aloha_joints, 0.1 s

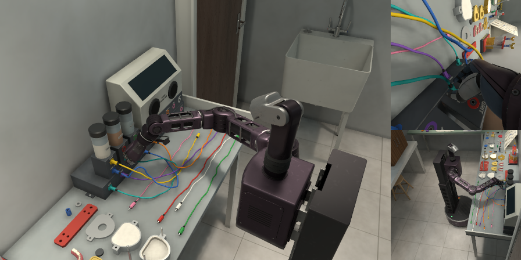R joints 78 30 -79 78 79 -54 -66, 633 -57 103, 60 -14 -78, -10 96 -25, 12, tips 13 22 104, 13 57 106, 5 36 57, -8 35 51, -18 33 46. Torso joints 664. Base. Camera -82 630 1012, 41 -67 -62, -85 -52 0
[1.353, 0.522, -1.372, 1.358, 1.385, -0.938, -1.158, 0.15, 0.013, 0.022, 0.104, 0.013, 0.057, 0.106, 0.005, 0.036, 0.057, -0.008, 0.035, 0.051, -0.018, 0.033, 0.046, 0.664, 0.000, 0.000, 0.000]

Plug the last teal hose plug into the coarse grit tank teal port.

[1.350, 0.541, -1.377, 1.403, 1.363, -0.938, -1.116, 0.13, 0.013, 0.023, 0.104, 0.012, 0.056, 0.105, 0.005, 0.037, 0.058, -0.008, 0.033, 0.054, -0.018, 0.033, 0.047, 0.664, 0.000, 0.000, 0.000]
